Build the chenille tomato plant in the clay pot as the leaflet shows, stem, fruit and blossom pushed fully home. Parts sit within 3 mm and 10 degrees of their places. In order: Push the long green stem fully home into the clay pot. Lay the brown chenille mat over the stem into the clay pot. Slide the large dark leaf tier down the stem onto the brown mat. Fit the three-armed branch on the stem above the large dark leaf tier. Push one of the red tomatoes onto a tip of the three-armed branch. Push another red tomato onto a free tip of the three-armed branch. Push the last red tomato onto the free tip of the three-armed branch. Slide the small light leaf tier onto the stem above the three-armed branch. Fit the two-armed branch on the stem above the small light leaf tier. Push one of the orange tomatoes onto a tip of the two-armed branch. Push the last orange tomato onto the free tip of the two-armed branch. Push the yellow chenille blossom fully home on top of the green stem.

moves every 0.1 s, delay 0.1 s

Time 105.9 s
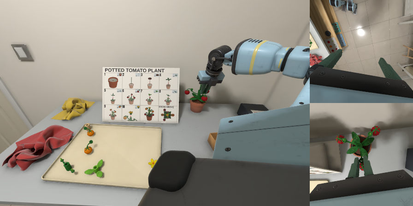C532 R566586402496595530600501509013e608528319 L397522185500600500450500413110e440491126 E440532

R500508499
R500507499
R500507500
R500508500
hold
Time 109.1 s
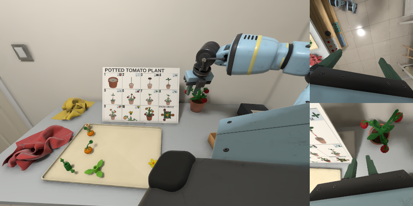C532 R542580386493593536599501516027e607525319 L397522185500600500450500413110e440491126 E440532

R453511479503498501500
R454511479503498501503
R454510478504496501500e477520529
R454510476505496501500e477527530
R454510475506496501500
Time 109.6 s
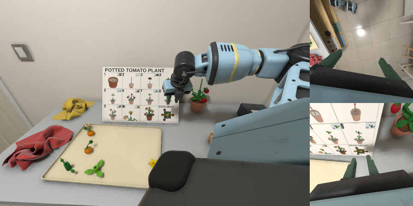C532 R517586374490591541598501521030e597531332 L397522185500600500450500413110e440491126 E440532

R455510474505495501500
R456510472505495502500
R457510470505496502503
R458509469505496502500e445560521
R459509469505496502500e442551513
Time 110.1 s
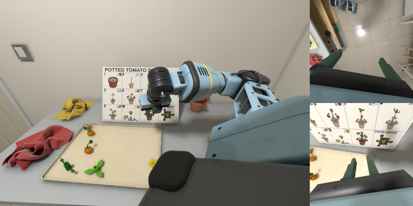C532 R493591359484586549596501529033e577555348 L397522185500600500450500413110e440491126 E440532

R460509467506496502500e442537508
R461509465505495501500e443521505
R462508464505495501500e445508503
R463508464505496502503e445499500
R464507463505496503500e446490498
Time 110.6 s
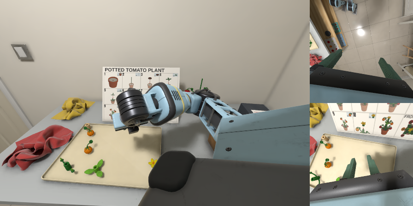C532 R472595341478580555593500537033e546572352 L397522185500600500450500413110e440490126 E440532

R465507462505495502500e446483496
R466508461505495502500e445480492
R467509462504496502500e446482487
R471510466503497502500e453489484
R477512472502497501500e462494483
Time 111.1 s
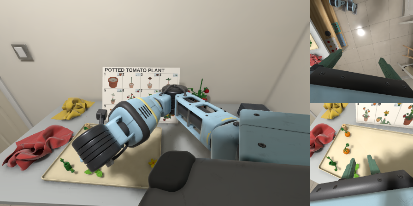C532 R453600320470573561590500544036e516564349 L397522185500600500450500413110e440490126 E440532

R487513483501498501500e478495490
R495513493e491496496
R499507499
hold
hold
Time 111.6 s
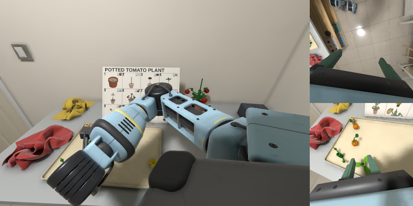C532 R447605312468571562589500546036e505562344 L397522185500600500450500413110e440490126 E440532

R500505500
R500510500500500500497e498499498
R500516500e497494499
R500519499e496494498
R500517500e496498497
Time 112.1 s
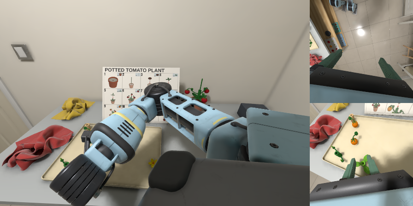C532 R447610312468571562589500546033e504561344 L397522185500600500450500413110e440491126 E440532

R500512500e497498498
Re498497499
R500501500
R500500500
hold
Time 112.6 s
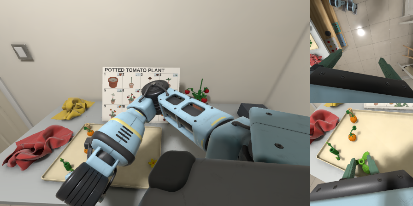C532 R447615312468571562589501546033e503560343 L397522185500600500450500413110e440491126 E440532

R500500500500500499480
hold
R500500500500500500500
hold
hold
R500500500500500500494
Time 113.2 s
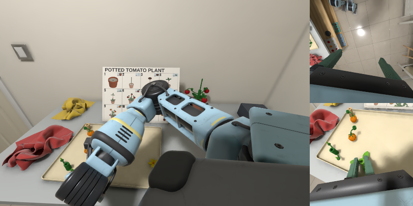C532 R447615312468572562589500546017e503560343 L397522185500600500450500413110e440491126 E440532

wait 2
R500494500
R502488501e501485502
R508479506498500499500e510471507
R516473513495500498500e524462512
R525470519491500495500e543467518
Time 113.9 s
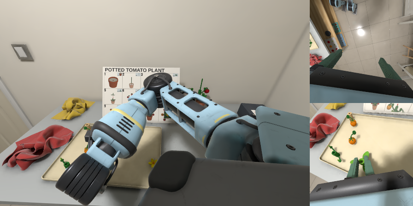C532 R449608314468573560589500546017e505553345 L397522185500600500450500413110e440490126 E440532

R531470524488500493500e559478520 Le499499499
R534471527486500493500e566485518 Le499501500
R536474527486500493500
R534471527486499493500
R535472527487499493500
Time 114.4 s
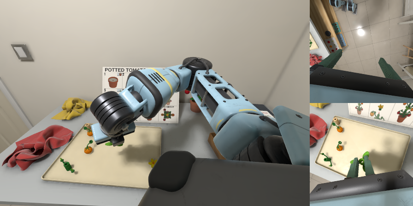C532 R466592327477588541588501547017e535542353 L397522185500600500450500413110e440491126 E440532

R535473528490500494500
R535474528493500495500
R536474529495500496500
R537475529495500497500
R537478530496500498500
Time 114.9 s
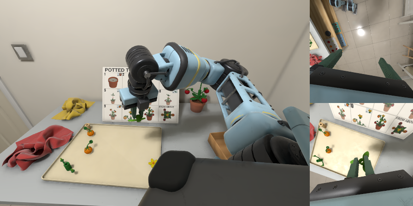C532 R485578342485595526588501548017e563544352 L397522185500600500450500413110e440491126 E440532

R538479531496500498500
R538481531497500497500
R538483531498500498500
R538485533501500500500
R538487534504499501500
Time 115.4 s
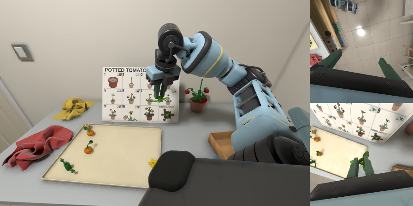C532 R506567359487597521588502548017e580549347 L397522185500600500450500413110e440491126 E440532

R538489535505499502500
R538491535505500502500
R539493535505500502500
R539495535505500503500
R539496536507500504500
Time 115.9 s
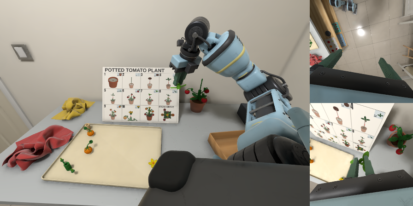C532 R526562379483594529587501549017e593555339 L397522185500600500450500413110e440491126 E440532

R539496536510500505500
R538497535512500506500
R539498535513500507500
R539498536514500507500
R538498535513500507500
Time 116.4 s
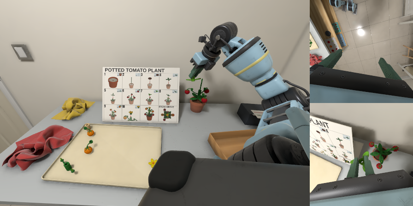C532 R548560398472584546587501550017e604560329 L397522185500600500450500413110e440491126 E440532

R534499532512500507500
R530500528511500506500e506513490
R521500520508500504500
R512499512505500502500
R505500505
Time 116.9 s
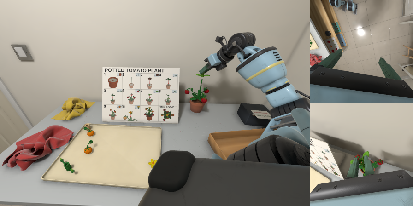C532 R563560413464571560587501550017e609566323 L397522185500600500450500413110e440491125 E440532

hold
R500500500
R500500500
hold
R499504500
R499508500500499500500
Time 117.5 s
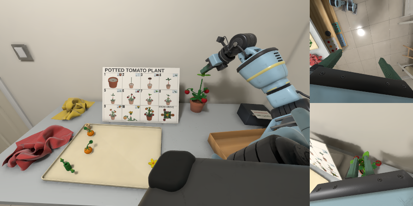C532 R564559414464570561587500550017e609566322 L397522185500600500450500413110e440491126 E440532

R500510500
R500511500
R500512499
R501514500
R500520500e503509493
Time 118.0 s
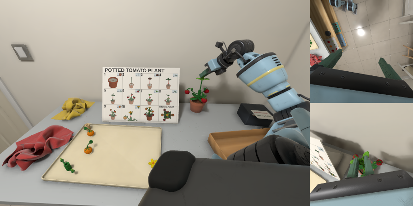C532 R564566414464570561586500551017e610568320 L397522185500600500450500413110e440491126 E440532

R500526500e503512492
R500527500500500501500
R500525500
R500518500
R500512500
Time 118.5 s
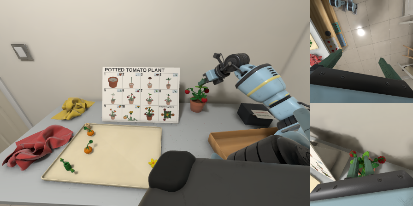C532 R564578414463570561586501550017e612572316 L397522185500600500450500413110e440491126 E440532

hold
hold
hold
R500500500500500500515
hold
